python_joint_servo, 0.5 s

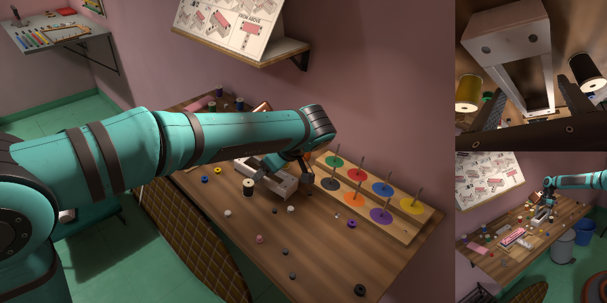R joints 6 5 105 30 78 -109, 677 47 35, -4 50 -86, -100 -8 0, 74. Camera 214 -334 588, 51 59 -63, 74 -67 -3
arm.servo_j([0.104, 0.080, 1.827, 0.529, 1.367, -1.900])
arm.gripper.move(0.074)

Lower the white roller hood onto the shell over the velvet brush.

arm.servo_j([0.102, 0.081, 1.827, 0.525, 1.370, -1.895])
arm.gripper.move(0.047)
